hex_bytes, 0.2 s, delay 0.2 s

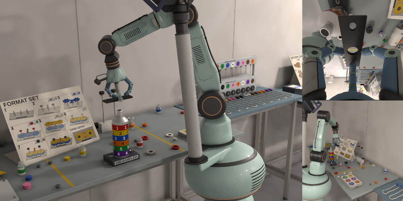R -142 428 1550, 18 98 12, -6 -11 99, 41, tips 0 -30 133, 26 16 133, -21 13 131. Base. Camera 1539, -1 27 96, 100 2 0

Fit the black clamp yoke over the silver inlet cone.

800800800800800800D1F8008008008008008008008008007FF7F67F8
